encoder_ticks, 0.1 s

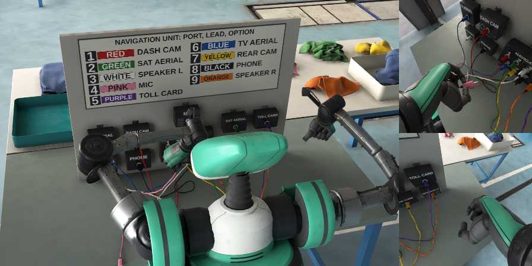R joints 145 93 -110 117 -99 91 -98, 456 -397 255, 11 40 -91, 62 -75 -25, 9, tips 18 30 107, 17 65 108, 6 43 74, -10 41 66, -21 39 60. L joints 123 30 -99 112 -95 99 -18, 487 54 196, 25 -33 -91, -26 -93 26, 1, tips 17 -35 105, 20 -57 107, 6 -45 63, -11 -43 56, -22 -42 51. Torso joints 203. Base. Camera -833 367 1272, 79 -23 -57, -25 -97 3
3696,3103,801,3379,927,3084,935,9,18,30,107,17,65,108,6,43,74,-10,41,66,-21,39,60,3445,2387,917,3319,967,3169,1842,1,17,-35,105,20,-57,107,6,-45,63,-11,-43,56,-22,-42,51,203,0,0,2048

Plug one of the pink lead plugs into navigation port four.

3696,3102,800,3379,927,3083,936,10,18,30,107,18,65,108,6,44,74,-10,41,66,-21,39,60,3443,2274,948,3175,1014,3184,1887,0,21,-54,94,22,-40,96,6,-46,63,-11,-43,56,-22,-42,51,203,0,0,2048
